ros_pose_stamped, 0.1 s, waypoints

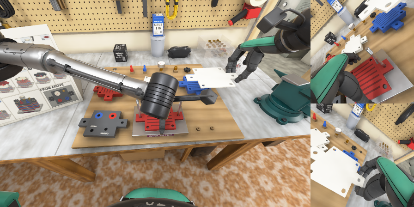R 457 -236 165, 2 6 -100, 99 13 3, 27, tips 15 24 124, 24 67 126, 6 66 125, -10 43 56, -22 41 51. L 366 3 55, 1 0 -100, -99 -11 -1, 96, tips 15 20 118, 21 -113 119, 3 -115 121, -12 -115 117, -28 -111 97. Base. Head 3 44. Camera 116 4 392, 66 4 -75, 5 -100 0
right_pose: {position: {x: 0.4568, y: -0.2363, z: 0.1646}, orientation: {x: -0.660, y: -0.750, z: -0.030, w: 0.013}}
right_gripper: {position: 0.0273}
right_thumb: {thumb_x: 0.0152, thumb_y: 0.0244, thumb_z: 0.1242}
right_index: {index_x: 0.0238, index_y: 0.0671, index_z: 0.1256}
right_middle: {middle_x: 0.0059, middle_y: 0.0663, middle_z: 0.1253}
right_ring: {ring_x: -0.0099, ring_y: 0.0432, ring_z: 0.0557}
right_little: {little_x: -0.0217, little_y: 0.0414, little_z: 0.0507}
left_pose: {position: {x: 0.3656, y: 0.0026, z: 0.0549}, orientation: {x: -0.745, y: 0.667, z: -0.002, w: 0.004}}
left_gripper: {position: 0.0960}
left_thumb: {thumb_x: 0.0153, thumb_y: 0.0202, thumb_z: 0.1185}
left_index: {index_x: 0.0214, index_y: -0.1134, index_z: 0.1193}
left_middle: {middle_x: 0.0035, middle_y: -0.1147, middle_z: 0.1214}
left_ring: {ring_x: -0.0123, ring_y: -0.1151, ring_z: 0.1165}
left_little: {little_x: -0.0283, little_y: -0.1113, little_z: 0.0972}
base: {forward: 0.0000, left: 0.0000, turn_left: 0.000}
head: {pan: 0.054, tilt: 0.766}

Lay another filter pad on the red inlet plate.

right_pose: {position: {x: 0.4513, y: -0.2266, z: 0.1647}, orientation: {x: -0.661, y: -0.750, z: -0.030, w: 0.011}}
right_gripper: {position: 0.0131}
right_thumb: {thumb_x: 0.0163, thumb_y: 0.0374, thumb_z: 0.1209}
right_index: {index_x: 0.0232, index_y: 0.0619, index_z: 0.1245}
right_middle: {middle_x: 0.0063, middle_y: 0.0590, middle_z: 0.1230}
right_ring: {ring_x: -0.0100, ring_y: 0.0435, ring_z: 0.0555}
right_little: {little_x: -0.0213, little_y: 0.0414, little_z: 0.0507}
left_pose: {position: {x: 0.3649, y: 0.0120, z: 0.0784}, orientation: {x: -0.746, y: 0.666, z: 0.000, w: 0.001}}
left_thumb: {thumb_x: 0.0157, thumb_y: 0.0209, thumb_z: 0.1185}
left_index: {index_x: 0.0207, index_y: -0.1136, index_z: 0.1193}
left_middle: {middle_x: 0.0035, middle_y: -0.1147, middle_z: 0.1213}
left_ring: {ring_x: -0.0132, ring_y: -0.1157, ring_z: 0.1169}
left_little: {little_x: -0.0282, little_y: -0.1111, little_z: 0.0972}
head: {pan: 0.053, tilt: 0.764}
